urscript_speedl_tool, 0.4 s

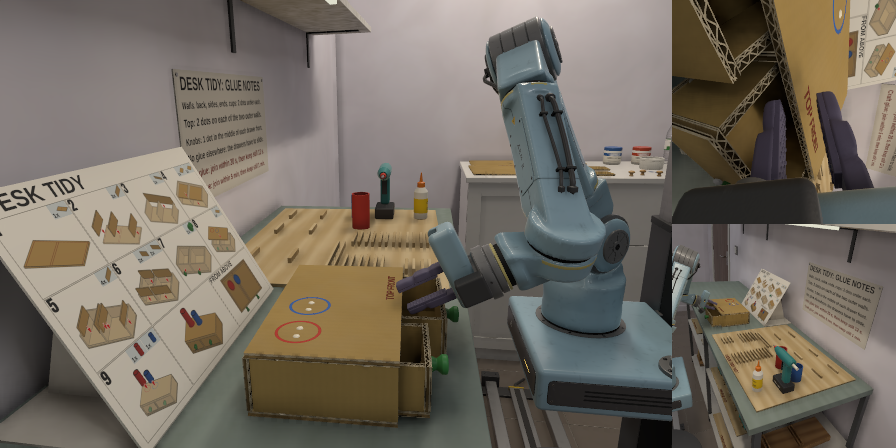R 97 266 577, -88 45 13, -45 -89 7, 22. Base. Camera 1205, -1 26 96, 100 3 0

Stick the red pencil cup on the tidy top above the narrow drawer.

speedl(in_tool([-0.001, 0.002, -0.023, 0.00, 0.00, 0.00]), a=5)
rq_move(177)
set_base([0.000, 0.000, 0.000])
